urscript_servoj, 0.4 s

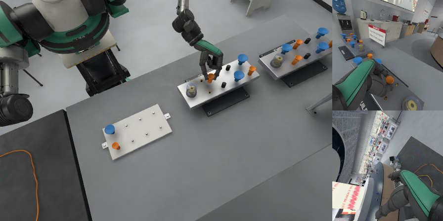R joints 79 18 13 126 -33 -106 96, 424 -485 493, 95 -30 10, -26 -91 -32, 96, tips 15 -12 123, 21 106 124, 4 106 125, -13 107 122, -28 104 102. L joints 77 87 -67 124 39 -57 122, 571 346 111, 58 -38 -72, -57 -82 -3, 5, tips 16 -32 124, 16 -59 126, 7 -44 65, -10 -42 58, -21 -41 53. Torso joints 187. Base. Camera 850 22 665, -41 17 -90, 53 85 -8
servoj([1.3771, 0.3203, 0.2288, 2.2029, -0.5704, -1.8574, 1.6707]) # right
rq_move(0) # right
set_thumb([0.015, -0.012, 0.123]) # right
set_index([0.021, 0.106, 0.124]) # right
set_middle([0.004, 0.106, 0.125]) # right
set_ring([-0.013, 0.107, 0.122]) # right
set_little([-0.028, 0.104, 0.102]) # right
servoj([1.3443, 1.5215, -1.1712, 2.1644, 0.6850, -1.0027, 2.1316]) # left
rq_move(242) # left
set_thumb([0.016, -0.032, 0.124]) # left
set_index([0.016, -0.059, 0.126]) # left
set_middle([0.007, -0.044, 0.065]) # left
set_ring([-0.010, -0.042, 0.058]) # left
set_little([-0.021, -0.041, 0.053]) # left
set_torso([0.187])
set_base([0.000, 0.000, 0.0000])

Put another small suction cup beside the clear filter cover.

servoj([1.3470, 1.4072, -1.1632, 2.0978, 0.6532, -1.0529, 2.1302]) # left
rq_move(255) # left
set_thumb([0.016, -0.039, 0.122]) # left
set_index([0.017, -0.052, 0.124]) # left
set_ring([-0.010, -0.043, 0.058]) # left
set_little([-0.021, -0.041, 0.052]) # left
